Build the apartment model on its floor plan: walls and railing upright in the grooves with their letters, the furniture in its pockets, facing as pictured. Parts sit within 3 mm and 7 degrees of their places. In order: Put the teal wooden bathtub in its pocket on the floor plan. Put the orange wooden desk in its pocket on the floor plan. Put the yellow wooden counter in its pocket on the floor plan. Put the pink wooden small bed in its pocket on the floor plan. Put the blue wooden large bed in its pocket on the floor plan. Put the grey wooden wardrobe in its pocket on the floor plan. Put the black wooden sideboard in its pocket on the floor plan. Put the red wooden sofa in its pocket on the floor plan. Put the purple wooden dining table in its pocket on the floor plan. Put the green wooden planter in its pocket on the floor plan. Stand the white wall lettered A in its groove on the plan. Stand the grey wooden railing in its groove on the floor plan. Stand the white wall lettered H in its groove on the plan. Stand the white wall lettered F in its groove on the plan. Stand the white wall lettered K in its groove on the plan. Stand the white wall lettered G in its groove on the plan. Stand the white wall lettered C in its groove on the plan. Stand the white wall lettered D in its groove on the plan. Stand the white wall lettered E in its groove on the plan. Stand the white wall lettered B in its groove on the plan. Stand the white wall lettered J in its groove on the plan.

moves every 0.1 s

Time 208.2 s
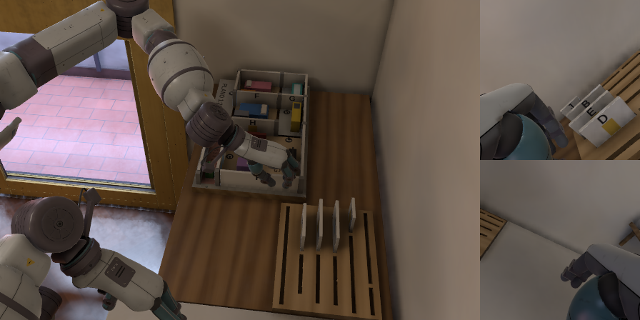C544 R458696358501600499593499463119t521486652i530630654m506630655e376664269 L526729470530594515405528516017t521461654i530423655m505424654e425659562

L532507454505501496500
L529509458504500497500
L523509469503500497500
L515509480
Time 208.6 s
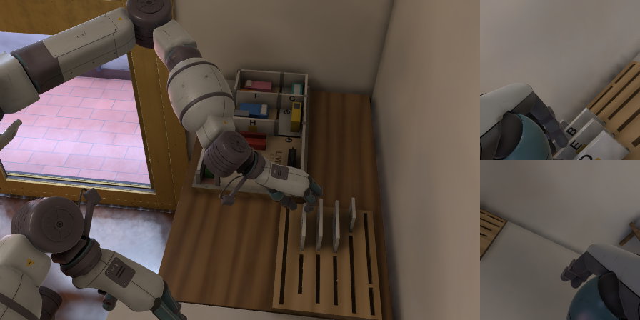C544 R458696358501600499593499463119t521486652i530630654m506630655e376664269 L538732453534592521407531518017t521461654i530423655m505424654e441657545

L506506492
hold
L500500501
hold
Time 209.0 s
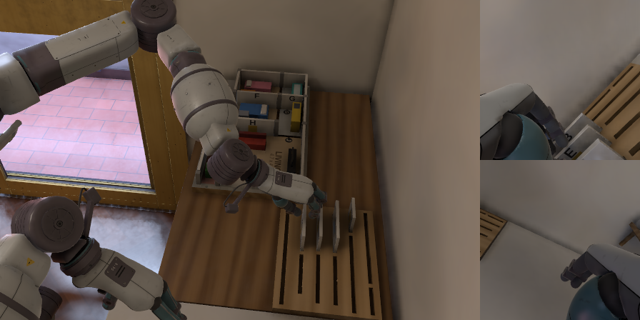C544 R458696359501600499593499463119t521486652i530630654m506630655e376664269 L540734451535591521407532519017t521461654i530423655m505424654e443657542

hold
L500500500
Le500496499
hold
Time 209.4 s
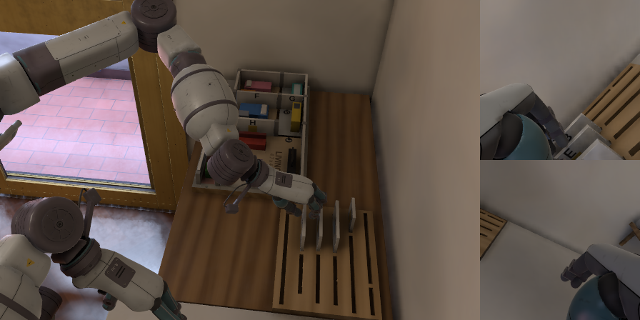C544 R458696358501600499593499463119t521486652i530630654m506630655e376664269 L540734451535591521407532519017t521461654i530423655m505424654e443657542

hold
L500505499501501500500
L500512499
L500519500
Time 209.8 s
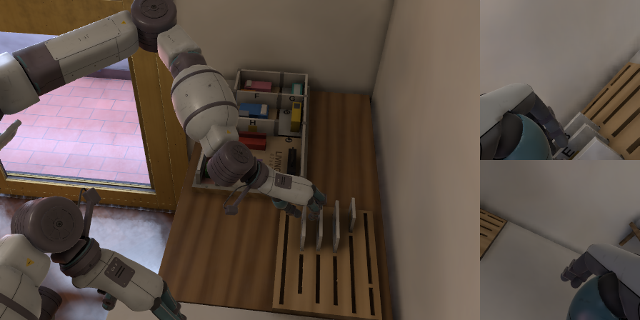C544 R458696358501600499593499463119t521486652i530630654m506630655e376664269 L540736451535591522407531520017t521461654i530423655m505424654e444657541

L500521500t500497500i500502500m500502500
L500519500t500494500i500505500m500505500
L499514500t500494500i500505500e503503496
L499508500t500494500i500506500m500505500
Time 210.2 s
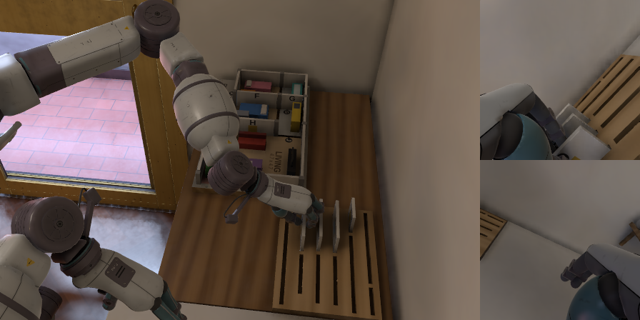C544 R458696359501600499593499463119t521486652i530630654m506630655e376664269 L540744451535591522407531520009t521456654i530427655m505427655e445661540

Lt500494500i500506500m500505500
Lt501496498i500503499m501501499
Lt502487495i500508496m501503497
Lt503478491i500512494m501506496
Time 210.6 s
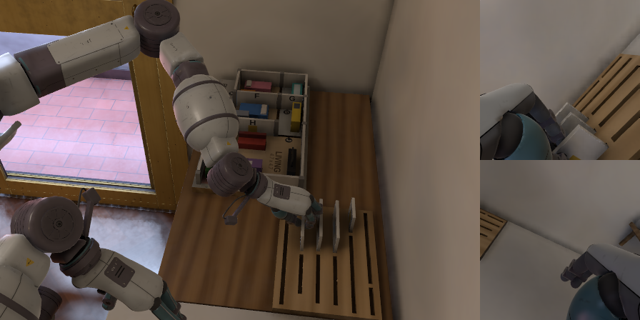C544 R458696359501600499593499463119t521486652i530630654m506630655e376664269 L540744451535591522407531520005t521454653i530430655m506429654e445660540

L501500500t503476491i499514494m500507497
hold
L501499499t503478492
hold
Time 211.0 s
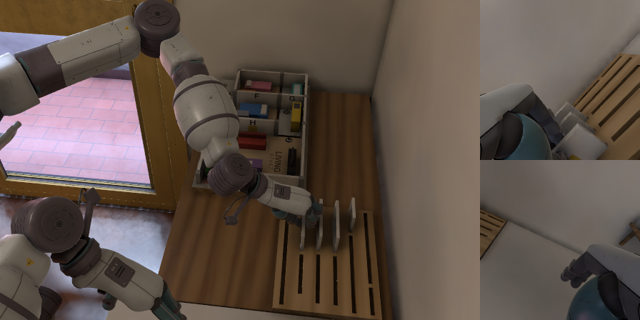C544 R458696359501600499593499463119t521486652i530630654m506630655e376664269 L540744451535591522407531520003t521453653i529430654m506429654e445660540

L501499500
hold
hold
hold
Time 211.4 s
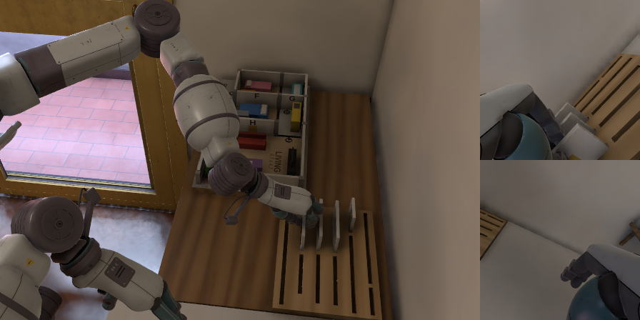C544 R458696359501600499593499463119t521486652i530630654m506630655e376664269 L540744451535591522407531520003t521453653i529430654m505429654e445660540

L501495500
L501489500
L500481500
L500476501
